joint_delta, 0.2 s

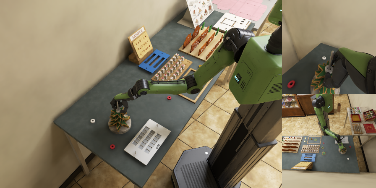R joints 18 10 84 -60 52, 626 -236 135, 29 32 -91, 74 -67 0, 14, tips 18 25 107, 18 64 108, 6 44 68, -10 41 61. Torso joints 890. Base. Camera 668 526 1159, -15 -64 -76, -98 22 1

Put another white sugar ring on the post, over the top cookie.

R495505524485507502t499498500i499502500m500500500r500500501 B500500500
